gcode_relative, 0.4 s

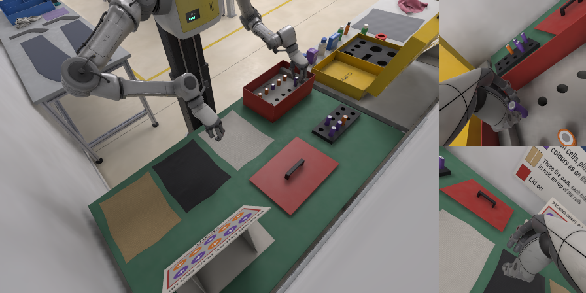R 491 -271 1003, 0 0 -100, 100 1 0, 30, tips 15 27 134, 26 73 135, 6 74 135, -11 43 71. L 444 342 911, 2 0 -100, -100 -1 -2, 11, tips 16 -37 133, 27 -66 135, 6 -63 135, -11 -47 60. Base. Camera 1033 -598 1727, -52 33 -79, 65 76 -11

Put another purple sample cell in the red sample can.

T1 G91 G1 X0.0 Y0.0 Z0.0 A0.0 B0.0 C0.0 S30.1
T2 G91 G1 X-0.4 Y0.2 Z-16.7 A0.0 B0.0 C0.0 S0.0
T2 M100 (thumb) -0.5 3.1 1.8
T2 M100 (index) 0.0 -1.0 0.7
T2 M100 (middle) 0.5 -2.0 0.7
